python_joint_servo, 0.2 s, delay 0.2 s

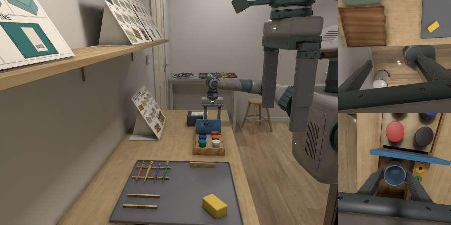R joints 121 100 -113 110 -92 98 -73, 372 -637 76, 0 1 -100, 99 -11 0, 66. L joints 164 55 -122 100 134 -115 42, 395 394 477, 0 0 -100, 0 -100 0, 128. Torso joints 606. Base. Camera 594 861 627, 3 -95 -30, -100 -2 -4
right.servo_j([2.115, 1.753, -1.977, 1.921, -1.611, 1.719, -1.276])
right.gripper.move(0.066)
left.servo_j([2.868, 0.968, -2.137, 1.739, 2.335, -2.010, 0.739])
left.gripper.move(0.128)
torso.move(0.606)
base.move(0.000, 0.000, 0.000)

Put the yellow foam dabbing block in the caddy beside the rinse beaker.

right.servo_j([2.132, 1.741, -1.916, 1.915, -1.581, 1.791, -1.271])
